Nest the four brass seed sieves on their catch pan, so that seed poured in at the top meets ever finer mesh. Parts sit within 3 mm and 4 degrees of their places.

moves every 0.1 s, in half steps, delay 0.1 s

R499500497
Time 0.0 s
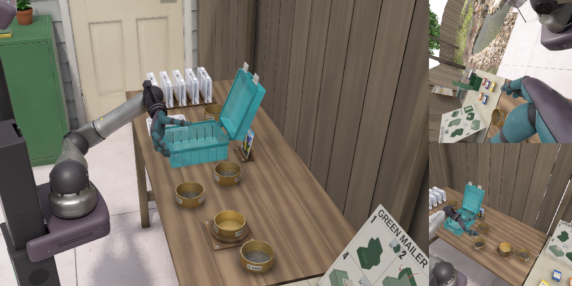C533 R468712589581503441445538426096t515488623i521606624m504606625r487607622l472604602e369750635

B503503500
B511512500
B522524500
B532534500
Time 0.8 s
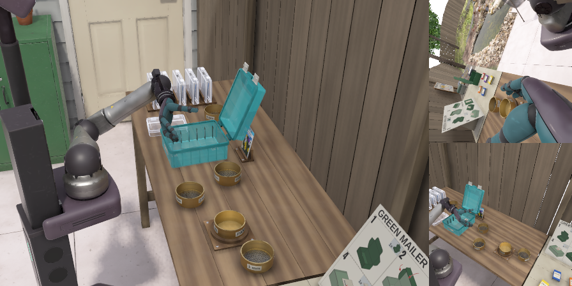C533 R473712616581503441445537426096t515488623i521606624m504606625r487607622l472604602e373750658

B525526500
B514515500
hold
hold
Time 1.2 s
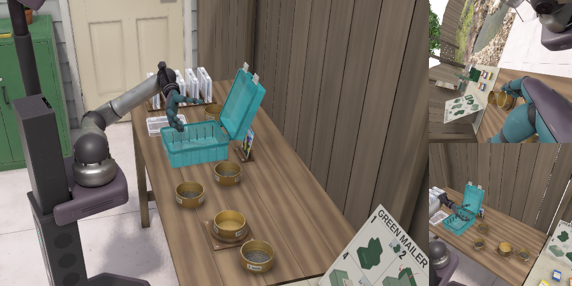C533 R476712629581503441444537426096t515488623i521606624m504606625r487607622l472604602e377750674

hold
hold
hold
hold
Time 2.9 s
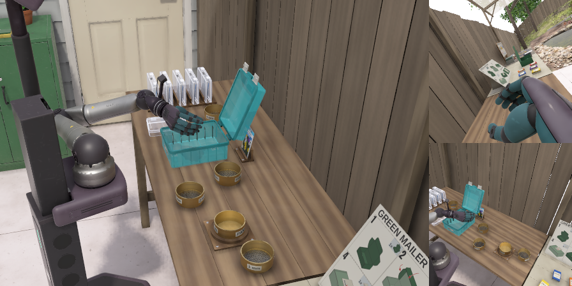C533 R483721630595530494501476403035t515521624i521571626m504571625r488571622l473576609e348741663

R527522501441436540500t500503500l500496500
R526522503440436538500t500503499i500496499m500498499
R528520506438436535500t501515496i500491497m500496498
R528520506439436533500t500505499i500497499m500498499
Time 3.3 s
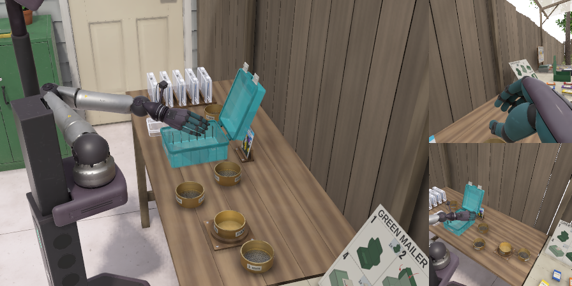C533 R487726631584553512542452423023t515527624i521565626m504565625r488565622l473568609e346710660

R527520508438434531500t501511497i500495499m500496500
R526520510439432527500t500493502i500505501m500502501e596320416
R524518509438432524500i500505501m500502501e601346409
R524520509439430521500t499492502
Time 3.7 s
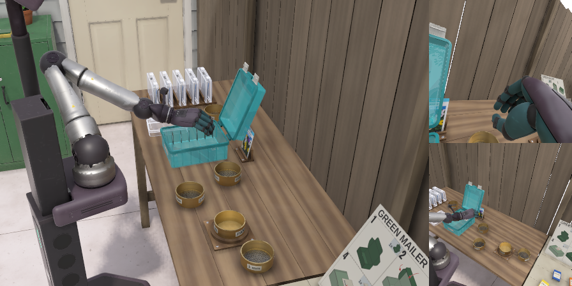C533 R491730633566573517573442464008t516537622i521559624m504562624r488565622l473567609e359675649

R523520508441428517500
R523520508444426514500
R521522507445424510500
R520524509449422507500e608430377
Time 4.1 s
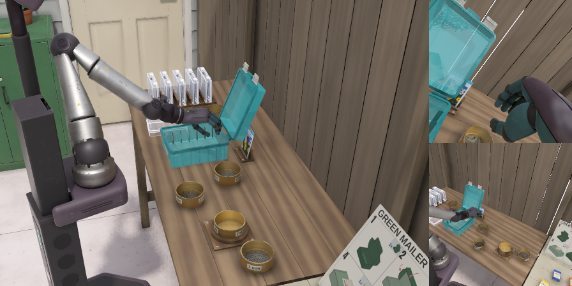C533 R495734634549587511584450522020t515529624i521564625m504564625r488565622l473567609e376654633

R521524507452422504500e603452397
R519524507457422501500e594476445
R519524505460420498500e590500505
R518532504464416500500e594522553
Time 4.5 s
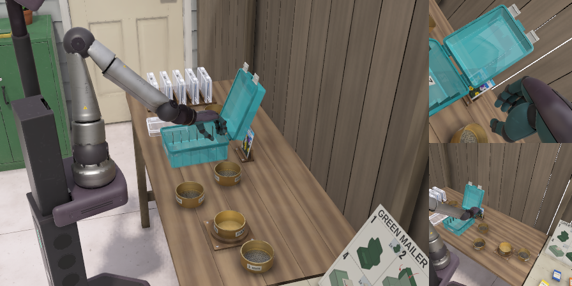C533 R498739636543590505565465568020t515529624i521564625m504564625r488565622l473567609e393645616

R516540504465412502500e604538576
R516546502467412503500e613550577
R517550500466410505500
R519552500466412505500
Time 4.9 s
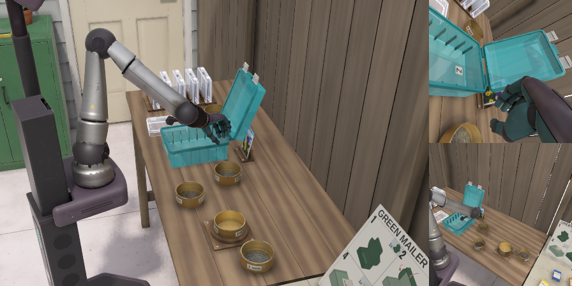C533 R501744637541591506524483596020t515529624i521564625m504564625r488565622l473567609e408650626

R522558499473430505500
R521562501483456505500
R519558500492478504500
R515548501
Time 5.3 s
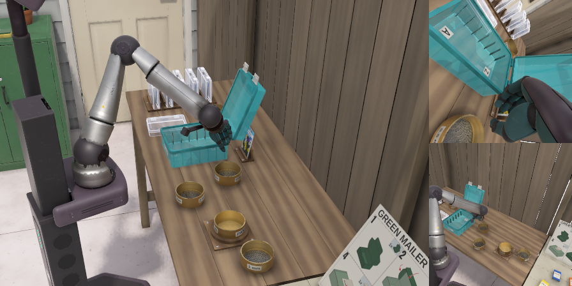C533 R505754638535593507483499598020t515529624i521564625m504564625r488565622l473567609e425659634

R511530500
hold
hold
hold
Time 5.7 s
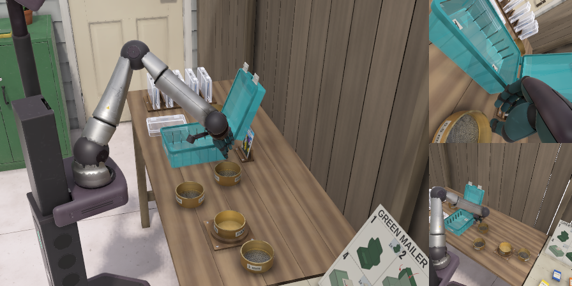C533 R507760638534594507479500598020t515529624i521564625m504564625r488565622l473567609e431663637

hold
hold
hold
R499498496
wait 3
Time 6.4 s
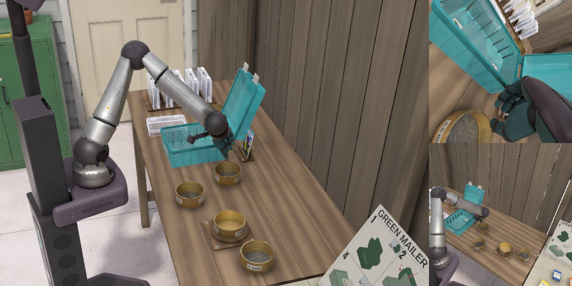C533 R507760638534594507479500598020t515529624i521564625m504564625r488565622l473567609e431663637

R499514497
R497530497
R497550497
R497562497t500504500i500496500m500495500r500495500l500495500
R499560497501502498500
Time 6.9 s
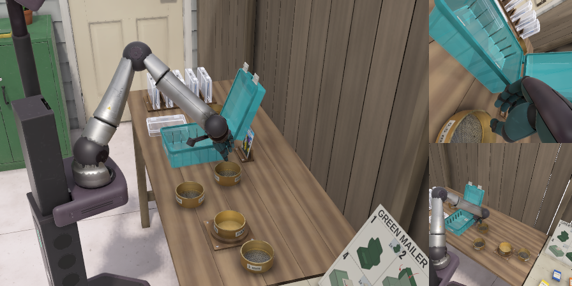C533 R507764638534594507479500598020t515529624i521564625m504564625r488565622l473567609e433665637

R499548497t500504500i500496500m500495500r500494500l500494500
R499528497t500503500i500496500m500495500r500494500l500494500
R497514497t500503500i500496500m500495500r500494500l500494500
Rt500503500i500496500m500495500r500494500l500494500
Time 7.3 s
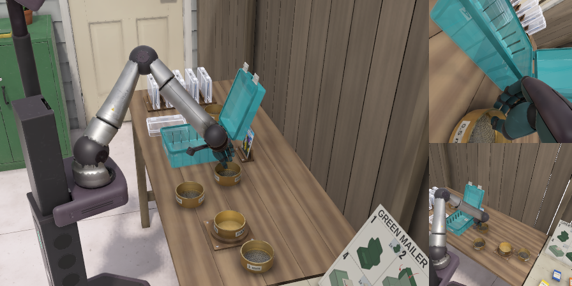C533 R507772638535593507480500598010t515534624i521560625m504558625r487558622l472560609e437669639

Rt500503500i500496500m500495500r500495500l500495500
Rt500503500i500496500m500496500
Rt500504500i500495500m500499499
Rt500501500i500499500m500499499r500497500l500497500
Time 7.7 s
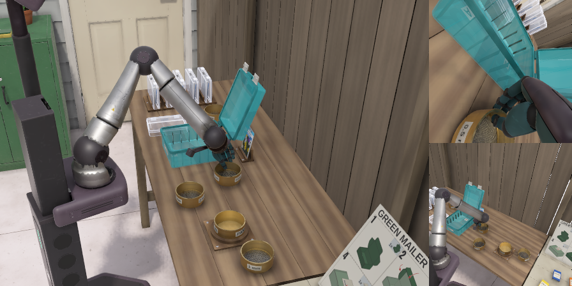C533 R506773638535593507480500598001t515537624i521555625m504553626r487551622l472553610e437669639

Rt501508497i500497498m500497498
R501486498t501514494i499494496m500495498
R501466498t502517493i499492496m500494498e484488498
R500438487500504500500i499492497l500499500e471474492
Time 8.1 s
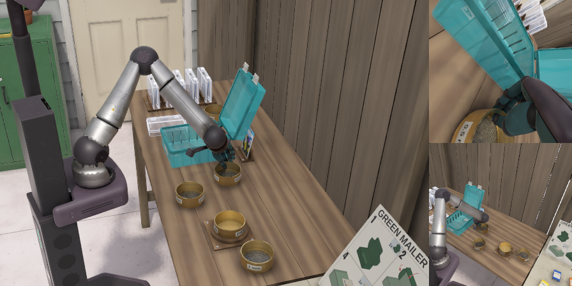C533 R506773638535593507480500598000t515540623i521553624m504552625r487549622l472551610e437669639

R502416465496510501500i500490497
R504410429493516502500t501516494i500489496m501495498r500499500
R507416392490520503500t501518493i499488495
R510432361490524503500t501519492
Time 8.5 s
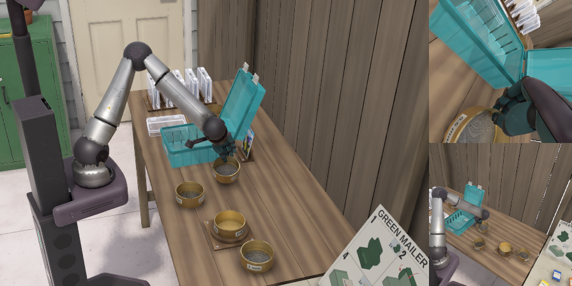C533 R507764635535593505483501598000t516540623i521553625m503550625r487548622l472550610e432663637

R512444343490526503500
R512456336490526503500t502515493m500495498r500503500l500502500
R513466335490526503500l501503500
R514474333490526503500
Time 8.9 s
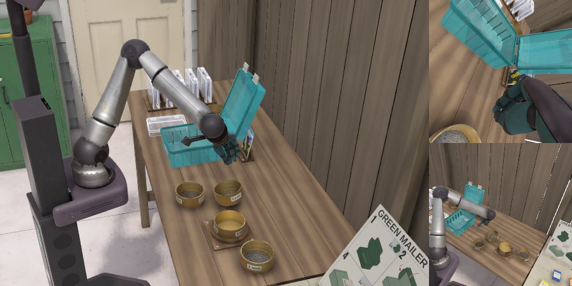C533 R509752609534594495498506600000t515545622i521552625m504548624r487548622l472550610e433659629

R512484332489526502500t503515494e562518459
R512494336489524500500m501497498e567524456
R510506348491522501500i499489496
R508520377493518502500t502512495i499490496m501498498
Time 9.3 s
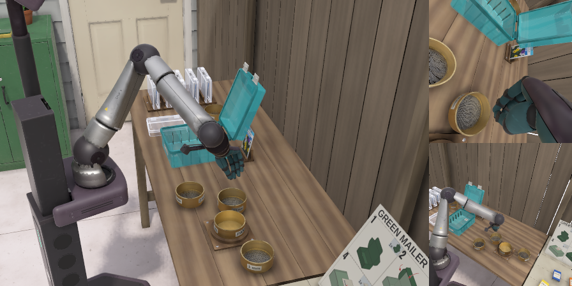C533 R511748585531594486510511599000t515545622i521553625m504548624r487550622l473553610e442661622

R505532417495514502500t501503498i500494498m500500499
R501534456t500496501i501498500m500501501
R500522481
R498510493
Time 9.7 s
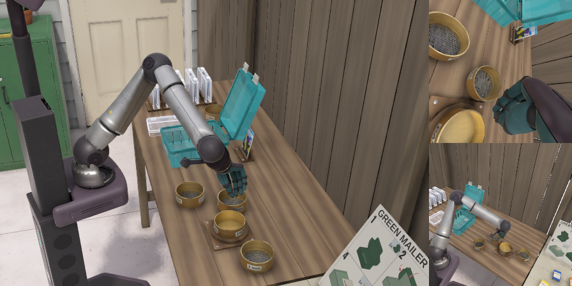C533 R512753565528594480520515597000t515544622i521553625m504549624r487550622l473553610e451666616

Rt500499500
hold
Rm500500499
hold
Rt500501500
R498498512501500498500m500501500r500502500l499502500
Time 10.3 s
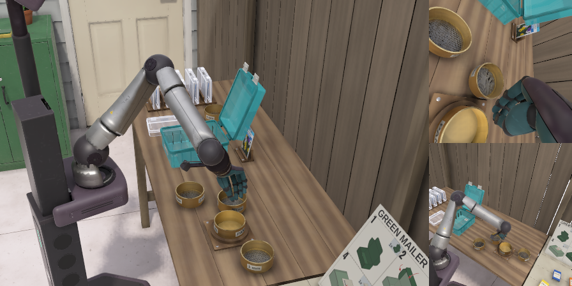C533 R512754564528594479521516597000t515541623i521552626m504549625r487550622l473553610e452666616

R501500532503500497500t500495501i500504500m500507501r500507500l499505500
R503500567508500496500t500490501i500510500m500513501r500508500l498511500
R506502602513500494500t500489501i500511500m500513501r500511500l500509500
R508508626517500493500r500509500l500507500
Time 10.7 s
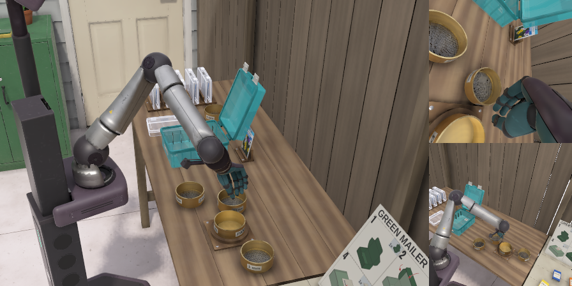C533 R513754571530594481521513597009t515535624i521558625m504559625r487557622l471560610e450665617

R506520636518500492500l501505500
R505532617517500493500
R504542584513500494500
R500536547
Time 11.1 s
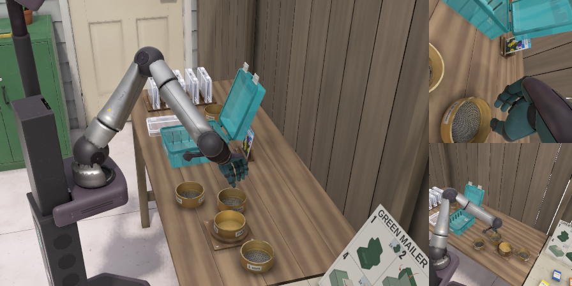C533 R515758592533594490521503598019t515530624i521564626m504564626r487565622l472566610e444663624

R500524523
R497510508
R497502501502500501500
hold
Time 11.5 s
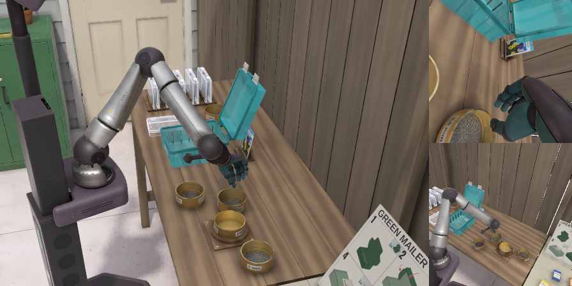C533 R515762596534594492521501598019t515530624i521564626m504564626r487565622l472567610e444664626

R499498497
R501500498
R501512498e511512506
R500526500
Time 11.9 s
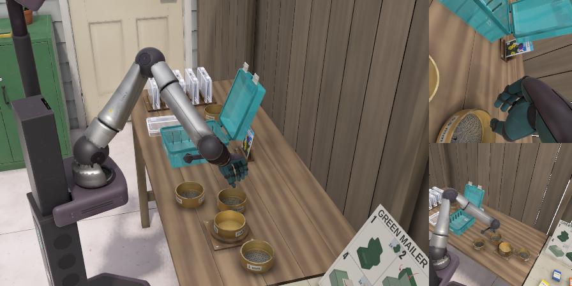C533 R515762596534594493521500598019t515530624i521564626m504564626r487565622l472567610e444664625

R500544500
R500554500501500498500t500505500i500494500m500494499r500494500l500494500
R500552500
R500542500i500494500m500494500r500494500l500494500
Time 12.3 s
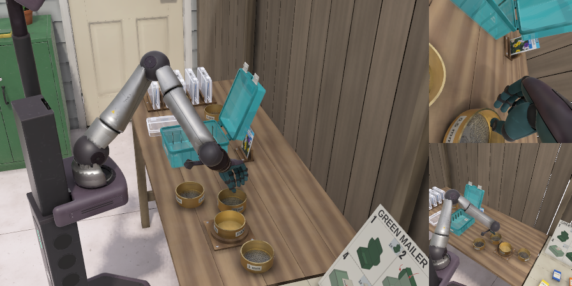C533 R515769597534594493521500598014t515532624i521561626m504561625r487562622l472564610e448668626

R498524499t500504500i500494500m500495500r500494500l500494500
R498512499t500504500i500494500m500495500r500494500l500494500
Rt500504500i500493499m500495500r500494499l500494499
R498500499t500504500i500498499m500495500r500495499
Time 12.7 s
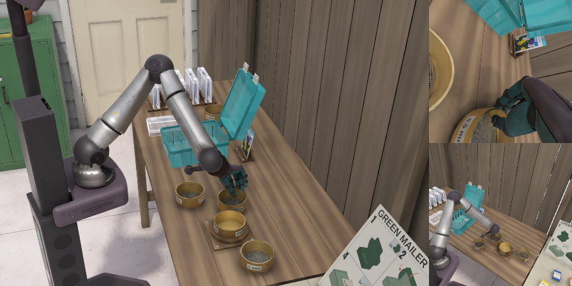C533 R515773597535594493521500598004t515536624i521555626m504555625r487555622l472557610e451671626

hold
Rt501508497i499495498m500499499r500495500l501495500
Rt502516494i499490497m500498498
Rt503522490i499486495m500495496
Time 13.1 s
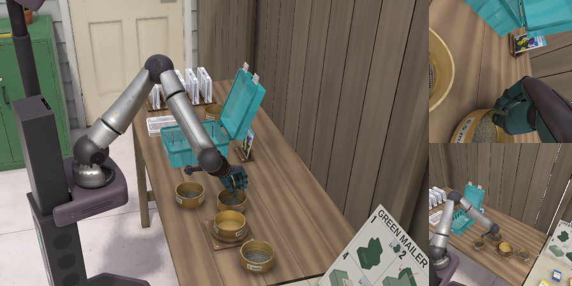C533 R515773597535594493521500598000t515539624i521553625m504552625r487549622l472551609e451671626

R498494499497500501500t502520491l500499500
R500486500492500504500t502520491i498486494m501494497
R499474502487500506500r501496498
R501462503482500508500
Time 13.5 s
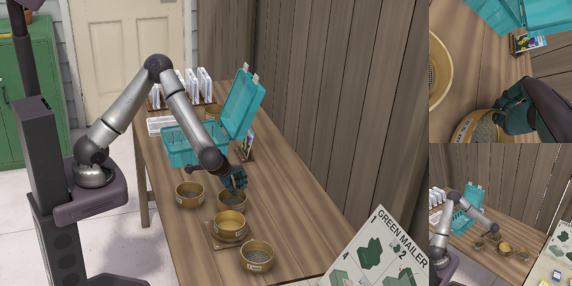C533 R515773597534594492521501598000t516540624i523552626m504552624r487548622l472549609e450670627

R499458502480500508500m500495498r501497499
R500462500483500507500
R500472500487500506500
R500484500492500504500
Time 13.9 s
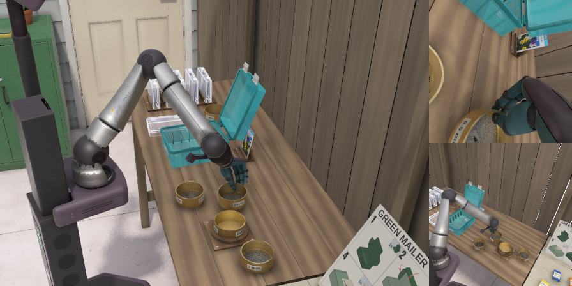C533 R515766597529594482521513597000t516540624i522552626m504551624r488546621l472549609e445668630

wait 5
R498500499
hold
hold
R494482498
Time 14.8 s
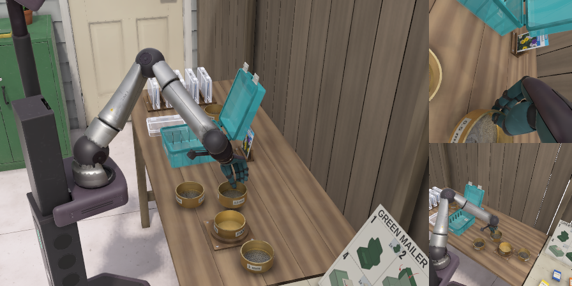C533 R515765597528594479521515597000t516540624i522552626m504551624r488546621l472549609e443667632

R491460495
R489440477
R490434452502500501500
R491438412501500503500
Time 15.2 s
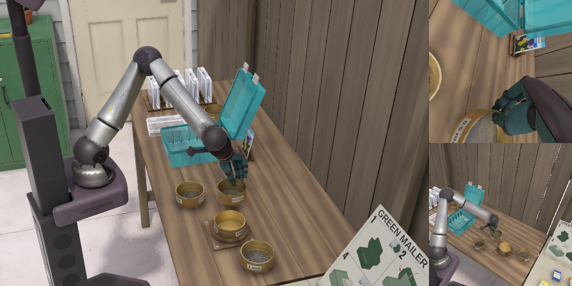C533 R514760596529594479521515597000t516540624i522552626m504551624r488546621l472549609e440665631

R493448378e537496445
R493466361501500503500e555506437
R490484362e561516433
R492506393t500521491i497485494m500497499
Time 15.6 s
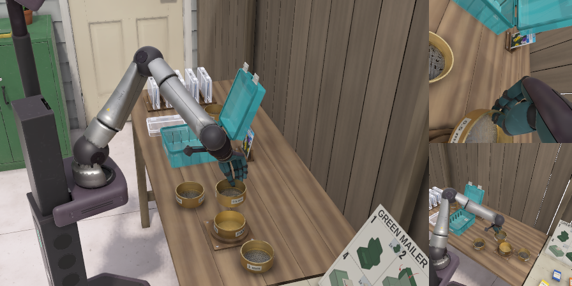C533 R513752580528594480521514597000t516540624i522552626m504551624r488546621l472549609e444663623

R495518426
R497518463
R497510484500502500500
Rt502521491i503484493m501496498r500501500
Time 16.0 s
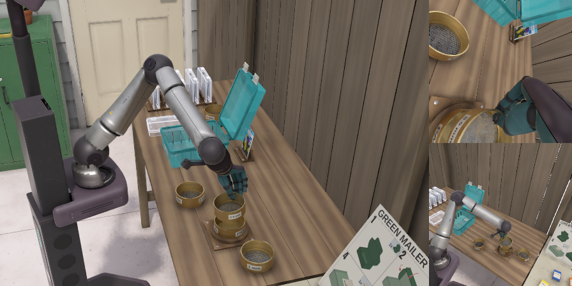C533 R513753565527594481520514597000t514540624i516552626m504551625r488545621l472549609e452666615

hold
Rm501497498r500499500
hold
R498500499499500502500
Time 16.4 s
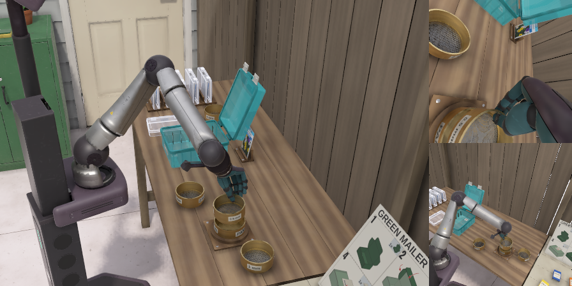C533 R513754565527594481521514597000t514540624i517552625m504551625r488546621l472549609e452667615

R500504500498500506500
R503510499497500509500
R504512499496500511500
R504514499
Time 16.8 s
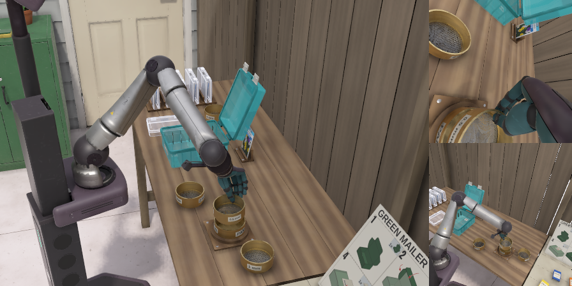C533 R513755565524595480521515597000t514540624i517552625m505551624r488545621l472549609e453667615

R500514500
R498514499
R498512499
R498512499
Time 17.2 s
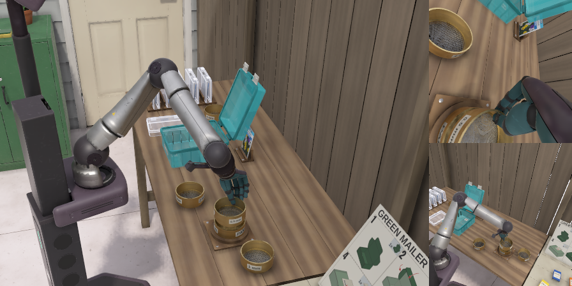C533 R513757565521595479520517596000t514540624i517552625m505551624r488545621l472549609e455669615

R497514501t501521491i503483493m500498499
R497514501
R497514501
R498512499
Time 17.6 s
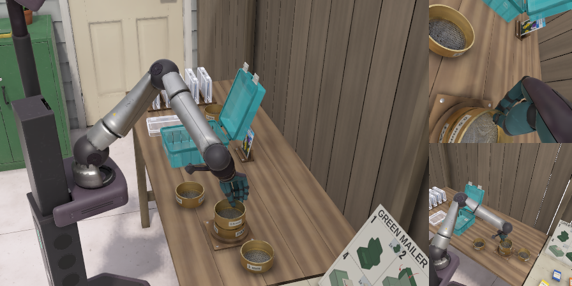C533 R513760565521595479520517596000t514540624i517552626m504552624r488545621l472549609e456670615

R498512499
R498512499
R498510499
hold
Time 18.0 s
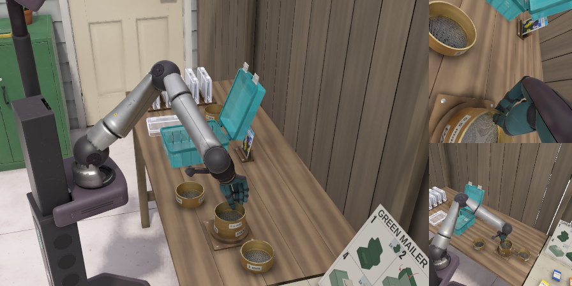C533 R513762565521595479520517596000t514540624i517552626m504552625r488545621l472549609e457671615

R498498499
hold
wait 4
Rt501515495i503487495m500499500
R499500497t500504499i501497499
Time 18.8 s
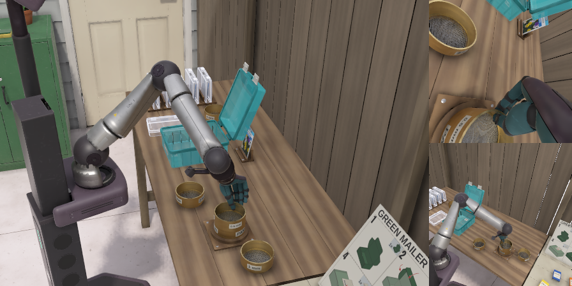C533 R513763565521595479520517596000t514540624i517552626m504552624r488545621l472549609e457671615

Rt500499500i499501500m500501500r500501500l500501500
Rt500497500i497503500m500504500r500504500l500504500
Rt500495500i498506500m500506500r499507500l500507500
R498498499t500493499i500510499m500508500r500512500l499513501
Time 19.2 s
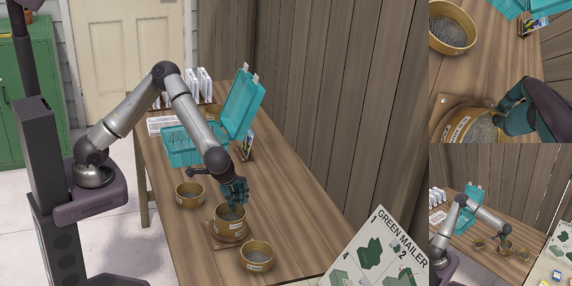C533 R513763564521595479520517596002t514537624i516554626m504554625r488547621l472551609e457671615

Rt501496500i502507500r500509500l500510500
Ri504504500r500510501l500507500
R498494499t501497500i503503500m500504500r500509501l501506500
R498478499i503502500
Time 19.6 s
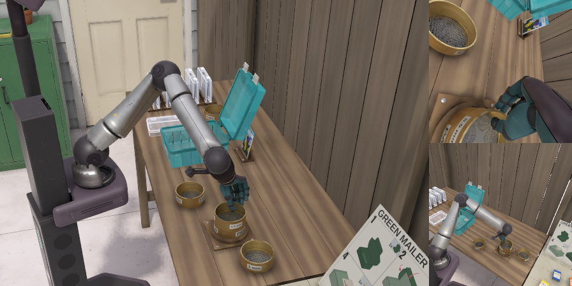C533 R513762564521595479520517596015t515532624i519562626m504561625r488560622l472563609e457671615

R499456497t500498500l500503500
R499430496501504498500i501501500
R507418488503508497500
R520430469505516493500
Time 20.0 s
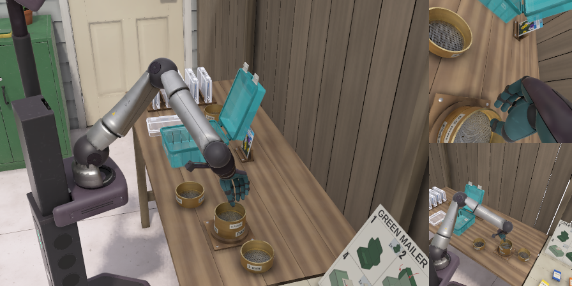C533 R513755564521595479521517596020t515529624i521564625m504564625r488565622l472567609e455669615

R537454445505522491500
R556484416507528488500
R568508395507534486500
R577528381508538484500
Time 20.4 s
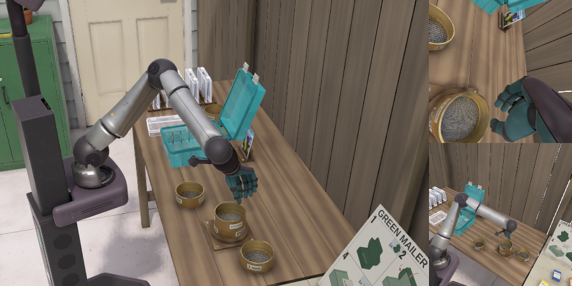C533 R520748555523595479534513593020t515529624i521564625m504564625r488565622l472567609e455668610

R577540381509538482500
R572550390509536482500
R559554407508532484500
R540552436506524489500
